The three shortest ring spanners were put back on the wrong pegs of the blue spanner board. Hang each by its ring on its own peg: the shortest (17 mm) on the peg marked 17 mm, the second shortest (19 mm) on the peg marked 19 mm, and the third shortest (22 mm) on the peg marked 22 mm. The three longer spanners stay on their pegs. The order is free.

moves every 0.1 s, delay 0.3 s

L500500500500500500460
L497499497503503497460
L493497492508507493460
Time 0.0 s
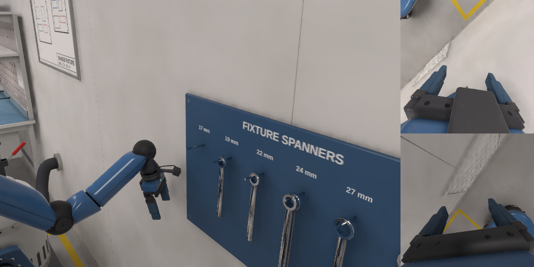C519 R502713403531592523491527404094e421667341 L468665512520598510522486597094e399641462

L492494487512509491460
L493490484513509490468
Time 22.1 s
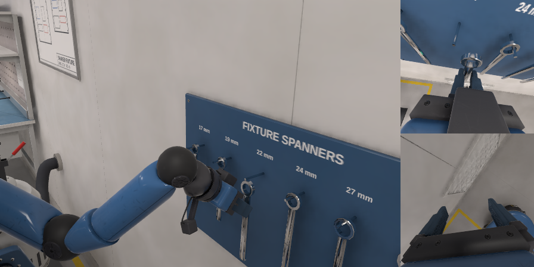C519 R502713403531592523491527404094e421667341 L525607422560566545560499420018e428618407

hold
hold
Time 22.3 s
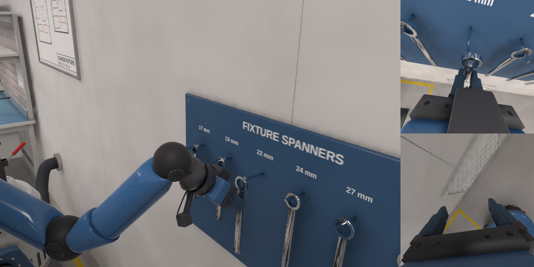C519 R502713403531592523491527404094e421667341 L524607426560566545560500420018e428619408

L505500505
L512500510
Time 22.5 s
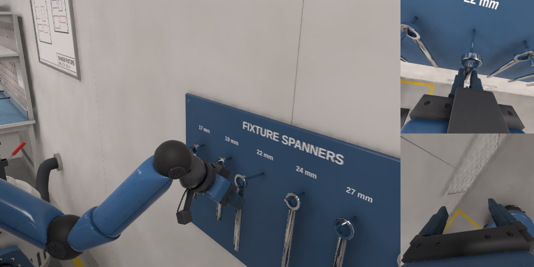C519 R503713403531592523491527404094e421667341 L524607427560566545560500420018e428619410

L515500513
L516500513
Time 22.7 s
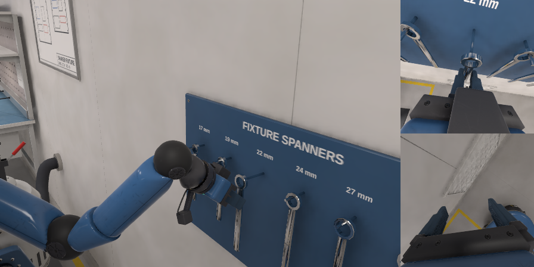C519 R503713403531592523491527404094e421667341 L524607427560566545560500420018e428619410

L514501510
L510501508
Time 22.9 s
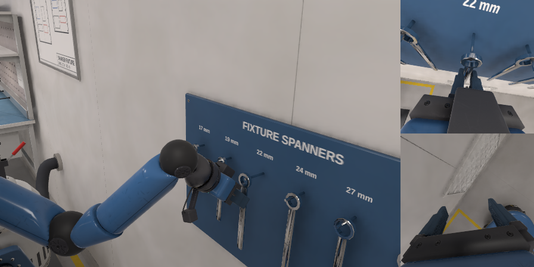C519 R502713403531592523491527404094e421667341 L528607430560566545560500420018e429618411

L505504504
L502504501
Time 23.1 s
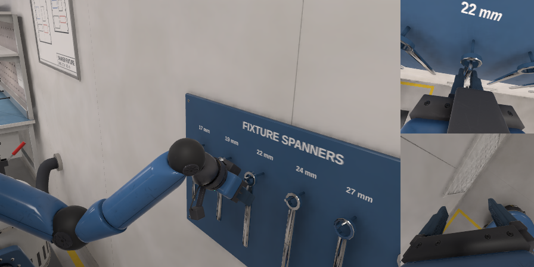C519 R503713403531592523491527404094e421667341 L531608432560566545560500420018e431615413

L500503500
hold
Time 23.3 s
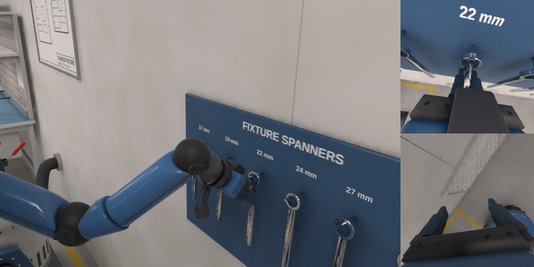C519 R503713403531592523491527404094e421667341 L533608434560566545560500420018e431614414

hold
hold
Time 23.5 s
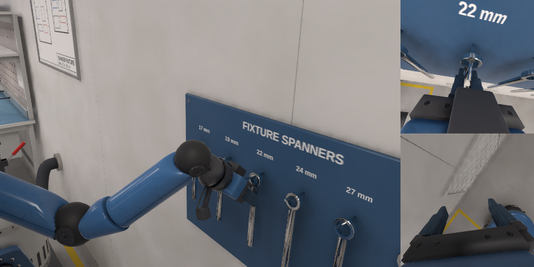C519 R502713403531592523491527404094e421667341 L534609434560566545560500420018e431614414

L500500499500500500523
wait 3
L500500500
